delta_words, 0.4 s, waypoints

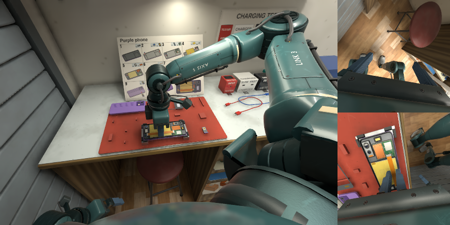R -30 382 327, -1 100 -1, 15 -1 -99, 13. L -220 601 121, 24 92 31, 72 -38 58, 110. Base. Head -37 42. Camera 1289, 0 67 75, 100 0 0

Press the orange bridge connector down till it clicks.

R up 3 near 1 tipaway 0 open 13 L right 0 B500500500 E500500
